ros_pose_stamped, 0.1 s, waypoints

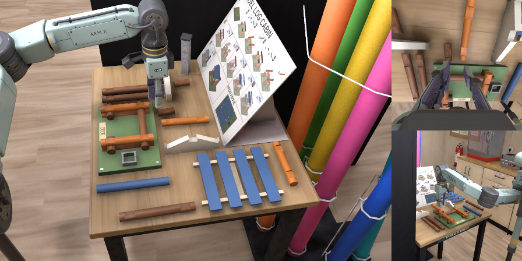R 546 414 90, 0 -6 -100, 16 -98 6, 30. Base. Camera 569 -360 773, 8 68 -73, 100 -8 3
pose: {position: {x: 0.5458, y: 0.4138, z: 0.0897}, orientation: {x: 0.996, y: 0.081, z: -0.001, w: 0.032}}
gripper: {position: 0.0300}
base: {forward: 0.0000, left: 0.0000, turn_left: 0.000}

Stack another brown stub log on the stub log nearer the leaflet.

pose: {position: {x: 0.5676, y: 0.4410, z: 0.0533}, orientation: {x: 0.995, y: 0.090, z: 0.004, w: 0.037}}
base: {forward: -0.0002, left: 0.0003, turn_left: 0.000}
